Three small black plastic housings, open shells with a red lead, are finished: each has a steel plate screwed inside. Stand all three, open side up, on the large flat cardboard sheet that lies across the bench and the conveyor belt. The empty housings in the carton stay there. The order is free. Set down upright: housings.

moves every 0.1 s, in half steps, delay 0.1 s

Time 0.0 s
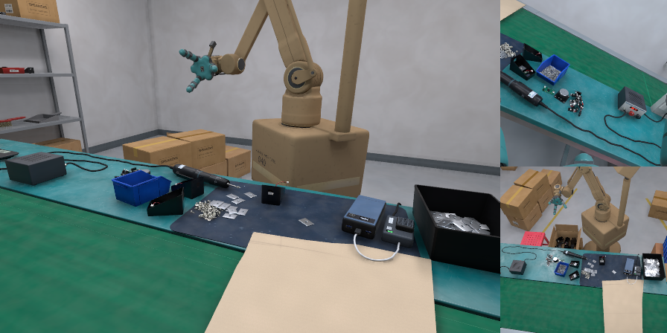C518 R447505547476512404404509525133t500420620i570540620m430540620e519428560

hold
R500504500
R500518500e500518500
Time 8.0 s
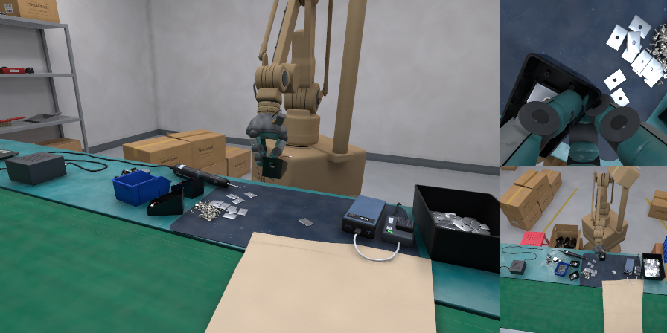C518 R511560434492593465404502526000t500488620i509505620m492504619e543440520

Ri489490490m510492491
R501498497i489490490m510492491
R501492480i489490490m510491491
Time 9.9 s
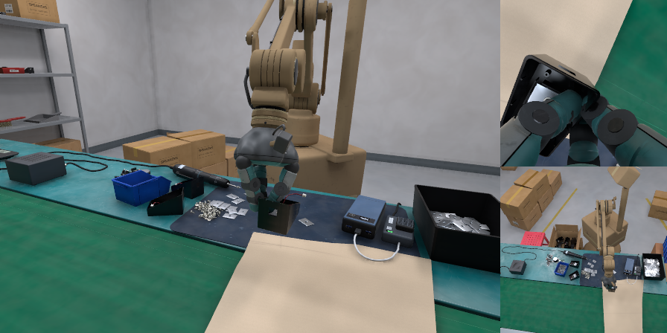C518 R506556353492595468407504536000t500488620i508505619m492505619e534471470

R495560441497502499500t500515489i487492489m515491487
R497568467497502499500
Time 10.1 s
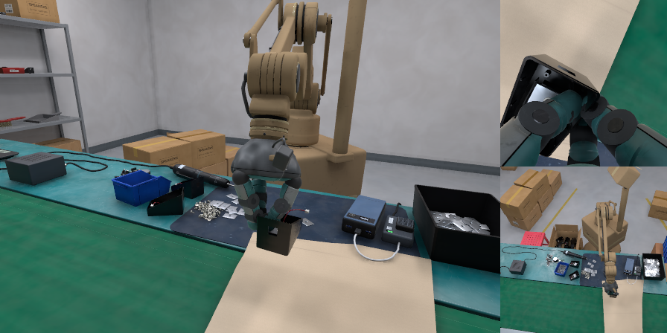C518 R506561348492595469407505537000t500488620i508505619m491505619e533480464

R499566487
R499554498
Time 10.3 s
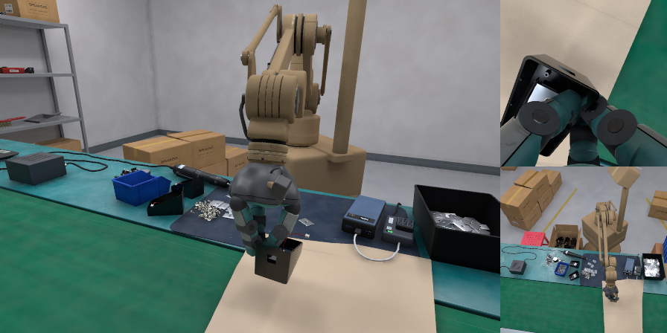C518 R505569345492594468407505537000t500488620i508504619m492505619e533484461

R501544502
R501532502
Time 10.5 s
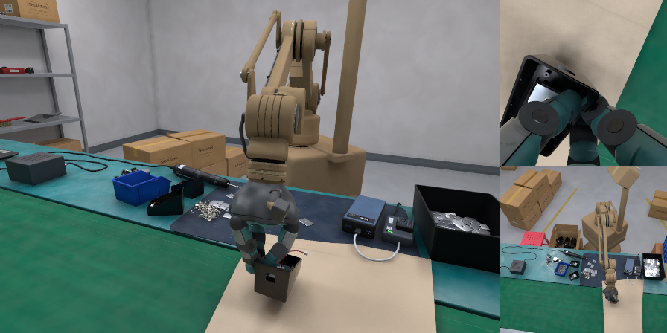C518 R505575345492594468407505537000t500487620i508504619m492505619e532486460

R500520500
R500508500
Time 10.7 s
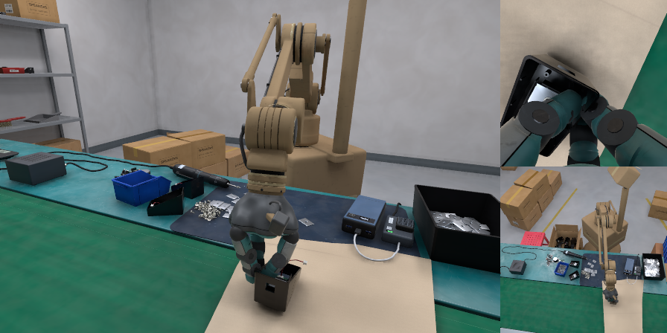C518 R505578345492594468407505537000t500488620i508504619m492505619e532488459

R501502502
Rt500509493i494497496m509495493
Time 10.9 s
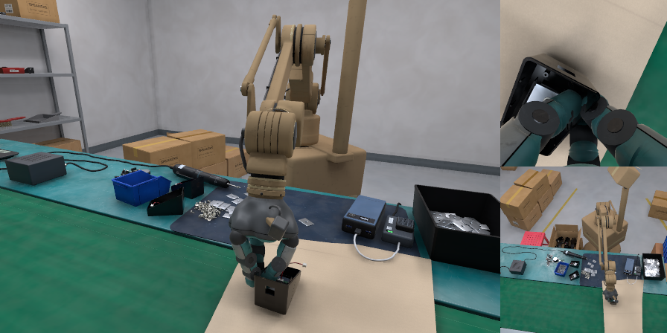C518 R506578345492594467407505537000t500488620i508504619m492505619e532488459

R500504500t500498498i504502500m498501498
Rt500495498i509505501m492505501
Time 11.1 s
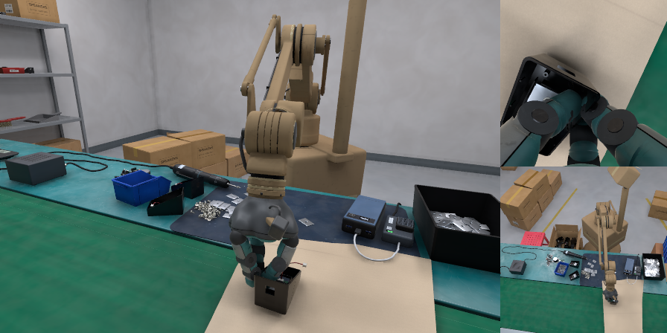C518 R505578345492594467407506537002t500486619i509505619m491505619e532488459

R500504500t500492500i509505499m489506501
Rt500490501i515509502m485509502
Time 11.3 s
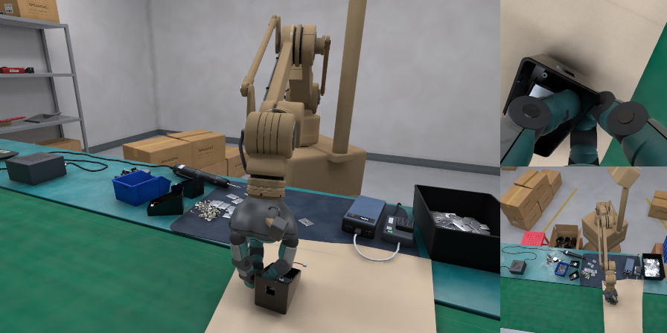C518 R505579345492594467407505537012t500483618i514508618m486508619e532488459

Rt500489502i510506501m491505501
Rt500490502i505503501m496502500
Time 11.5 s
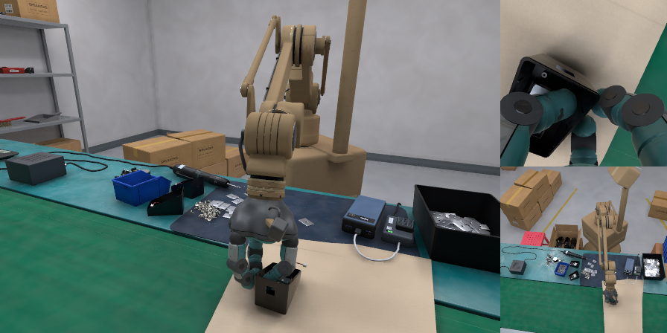C518 R505579345492594468407505537025t500478618i520512620m480512620e532488459

Ri501500500
Ri499499500m501499500
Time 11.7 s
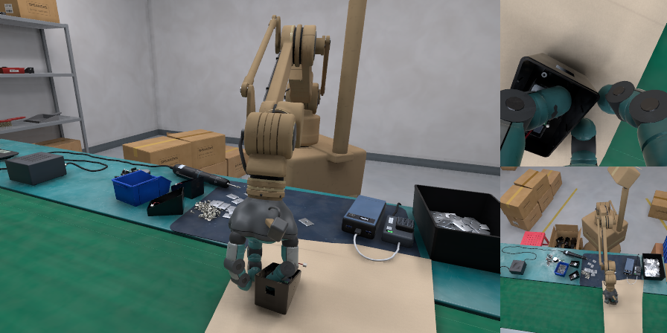C518 R505579345492594468407505537027t500476618i521512620m480512620e532488459

Rt500496502
R500498500t500497502
R500478500t500498502
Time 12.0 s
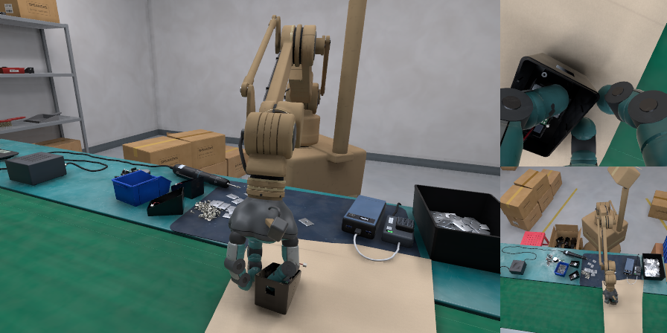C518 R505579345493594468407506537027t500474619i520512620m480511620e532488459

R500452500500502500500t500495502i503502500m497502500
R500426504499506498500t500497500i505503500m495503500
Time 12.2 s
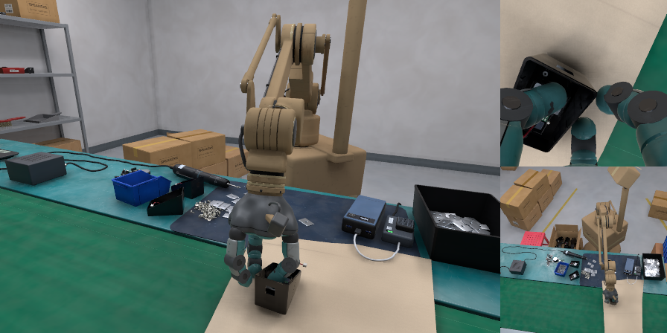C518 R505574345492594468408506538028t500472621i520512620m480511620e532486460

R496412512498512496500t500499499
R487414536496518495500
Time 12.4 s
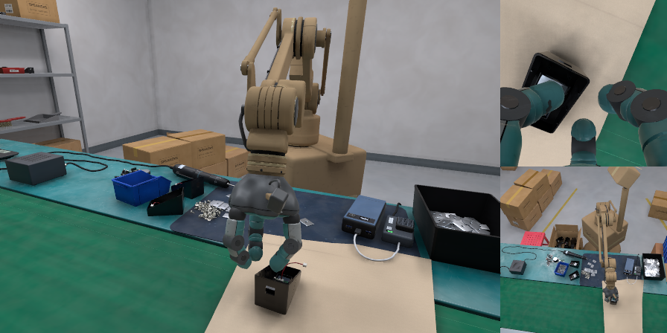C518 R505564346492594468409507542034t500471620i523513619m477513620e533480463

R477426559496524495500
R468454580495528493500
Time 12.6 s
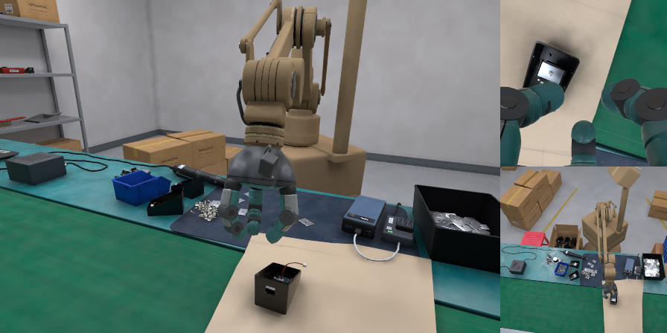C518 R503556352491594467414510550036t500471620i524514620m476514620e533472469

R463480593495530493500
R461494600495532493500
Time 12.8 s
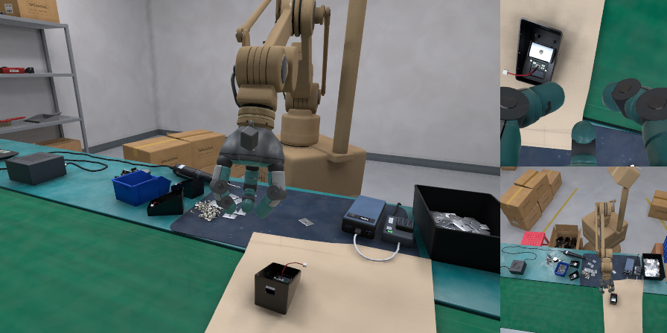C518 R498553362490593466420513559036t500471620i525514620m476514620e532464477

R459498601495532493500
R459500601495532493500
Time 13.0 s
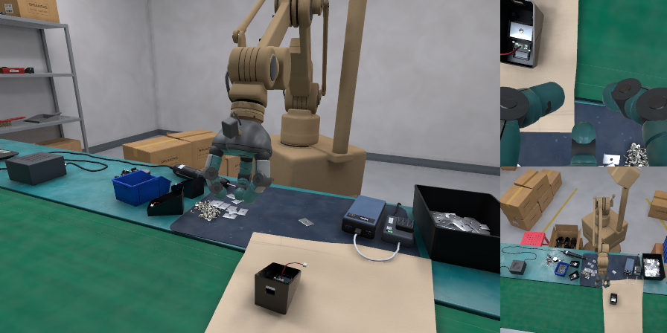C518 R494553373488593465428517568036t500471620i525514620m475514620e532458484

R459500601497532493500
R459500601497534493500
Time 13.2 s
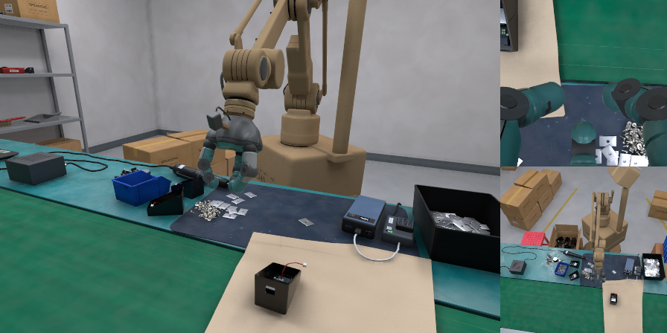C518 R489553385486592464438520576036t500471620i525514620m475514620e531454490

R460500598495534493500
R460498598496534495500
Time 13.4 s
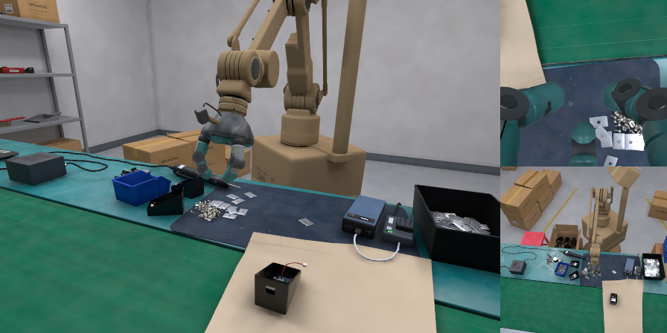C518 R485553396484592464449523583036t500471620i525514620m475514620e531450497

R459498599496536495500
R460502598495536493500
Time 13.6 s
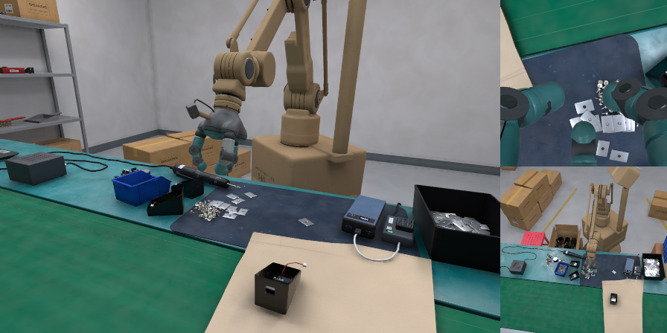C518 R480553407481592465461526588036t500471620i525514620m475514620e532447503

R461504596495536493500
R463510593495536493500
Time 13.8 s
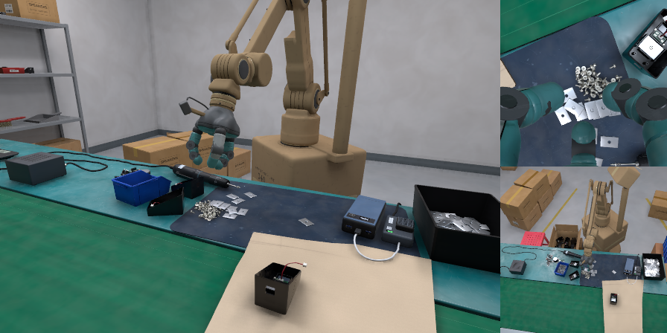C518 R476553417479591465474529592036t500471620i525514620m475514620e532445508

R465516588496534495500
R468524576496530495500
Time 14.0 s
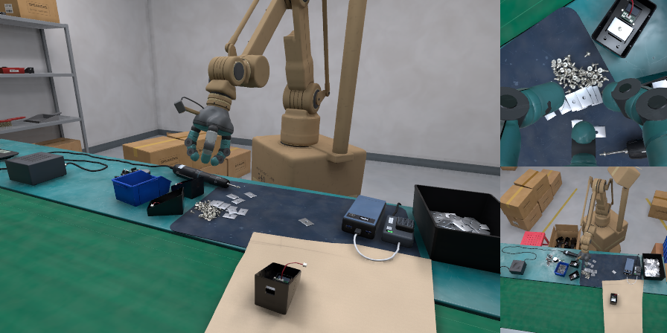C518 R472555427477591466487532594036t500471620i525514620m475514620e532444512

R475530560497526497500
R481532544497518499500
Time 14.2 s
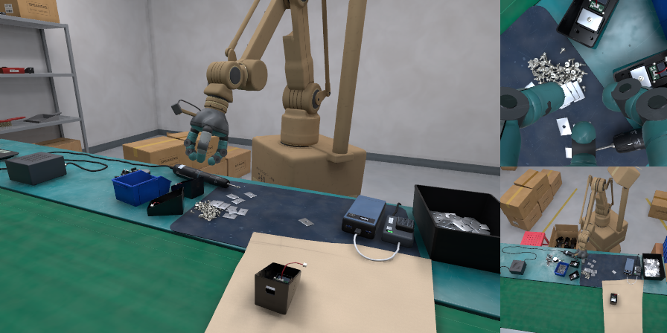C518 R470559434475591466497534594036t500471620i525514620m475514620e531444513

R487528531500512500500
R493516516500506500500
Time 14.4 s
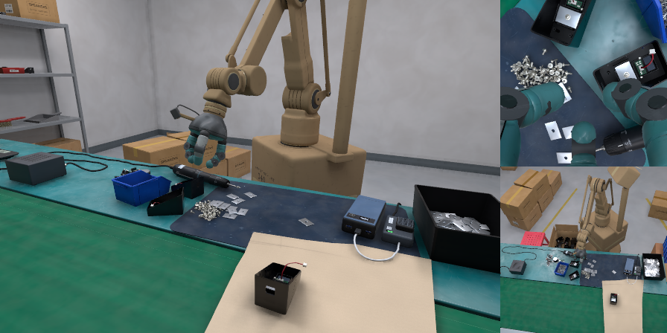C518 R468562438473591467502535594036t500471620i525514620m475514620e529444512

hold
hold
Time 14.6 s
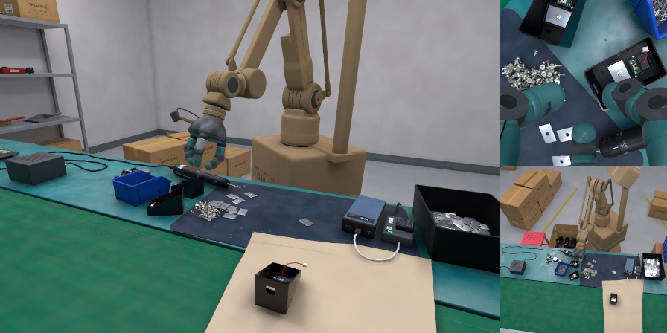C518 R468563438473590467502535594036t500471620i525514620m475514620e529444512

R499520498
R498540496
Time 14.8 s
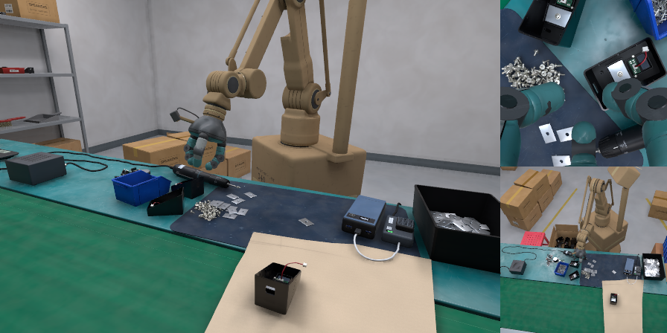C518 R468564438473591467502535594036t500471620i525514620m475514620e528445511

R498550496
R499552498502498499500t500502500i498499500m502499500
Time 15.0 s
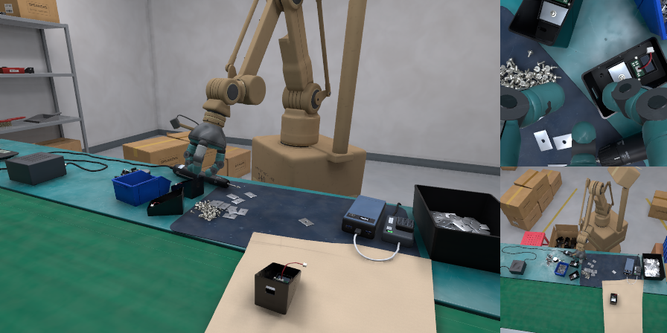C518 R468570438473590467502535594036t500471620i525514620m475514620e524448507

R500544500t500505500i496497500m505497500
R500530500
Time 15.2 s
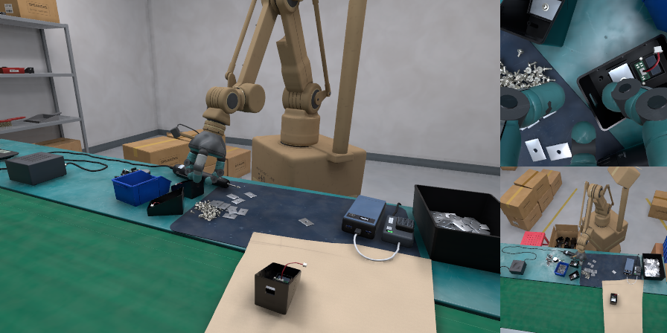C518 R467575437473591468501534594033t500473620i524514620m477514620e521450503

R500514500t500505500i495497500m505497500
R500504500t500505500i495497501m506496503
